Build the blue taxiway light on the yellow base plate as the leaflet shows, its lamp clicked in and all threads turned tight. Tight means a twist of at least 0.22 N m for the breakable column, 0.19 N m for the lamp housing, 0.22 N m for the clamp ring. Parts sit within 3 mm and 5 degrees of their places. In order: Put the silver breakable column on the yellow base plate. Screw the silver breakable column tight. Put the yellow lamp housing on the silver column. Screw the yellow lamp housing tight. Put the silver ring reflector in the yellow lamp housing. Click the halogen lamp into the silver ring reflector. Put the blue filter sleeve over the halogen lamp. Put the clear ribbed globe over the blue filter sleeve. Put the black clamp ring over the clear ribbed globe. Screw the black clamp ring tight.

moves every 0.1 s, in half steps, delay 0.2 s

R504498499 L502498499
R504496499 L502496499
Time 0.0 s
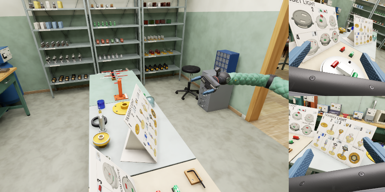C528 R579605478411507456457463582110e744626545 L558623268429507570570493572110e682704193

R504488500e491508499 L501488497e496492501
R504478500e493498498 L501480497e498482501
R504470499e493488498 L504470499e498472501
R504464499e491482499 L504464499e498466501
R504456500e491480499 L501456497e496458500
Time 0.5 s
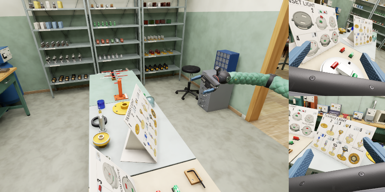C528 R579603478411507456457463582110e744624545 L558620268429507570569493572110e682702193

R504448500e488480498 L501450497e493454498
R504448499e488480498 L502448499e491454499
R504448499e488476498 L502450499e493452498
R504454499e491476499 L502456499e497458499
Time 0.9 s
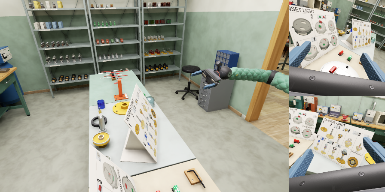C528 R579595478411507456457463582110e744617545 L558612268429507570570493572110e682694193

R504456500e491476499 L503456497e496458501
R504456500e491476499 L503456497e496458501
R504458500e491478499 L502460499e498460501
R504456499e488480498 L502458499e496460500
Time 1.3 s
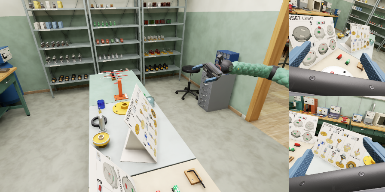C528 R579584478411507456457463582110e744607545 L558602268429507570570493572110e681684193

R504456499e488480498 L502458499e496460500
R504458500e491480499 L501458497e496460501
R504458500e491480499 L501458497e496458501
R504456499e491476499 L504456499e496456501
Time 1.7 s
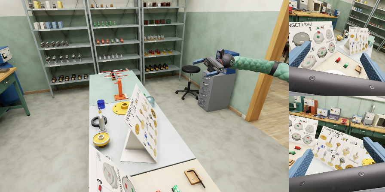C528 R579575478411507456457463582110e744599545 L558593268429507570569493572110e681675193

R504454499e489476500 L504454499e496456501
R504452500e489478500 L501454497e496456500
R504456500e491478499 L501456497e496458501
R504456500e491476499 L502456499e496458501
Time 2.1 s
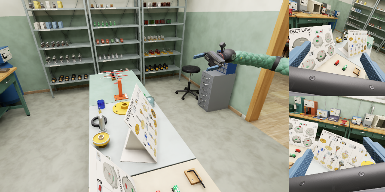C528 R579567478411507456457463582110e744589545 L559584268429507570570493572110e681666193

R504456499e491476499 L504456499e496458501
R504454499e489478500 L503456497e496458500
R506460498e491482499 L501462497e496462501
R504458500e491482499 L502458499e496458501
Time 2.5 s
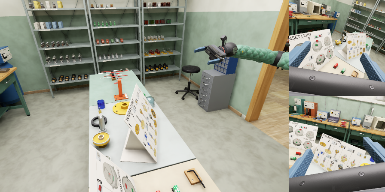C528 R579557478411507456457463582110e744580545 L558574268429507570569493572110e681657193

R504454500e488478498 L504452499e496454500
R504454500e488478498 L503456497e496458501
R506454500e488480498 L501456497e494458502
R504454500e488478498 L502454499e494456502
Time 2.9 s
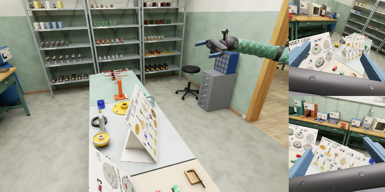C528 R579549478411507456457463582110e744571545 L558566268429507570570493572110e681648193

R504460499e491476499 L504460499e499458503
R504466499e493472498 L503468497e504462505
R506474500e493486498 L501476497e501472504
R506484500e491504499 L502484499e494484502
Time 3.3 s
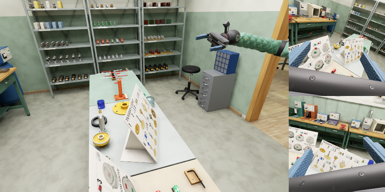C528 R579540478411507456457463582110e744562545 L558557268429507570570493572110e682639193

L502492499
hold
hold
hold
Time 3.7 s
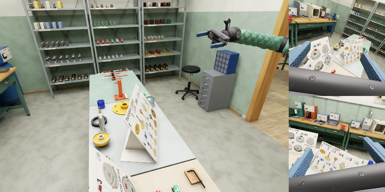C528 R579536478411507456457463582110e744557545 L558554268429507570570493572110e682635193

hold
B501498500
B504494500
B509489500
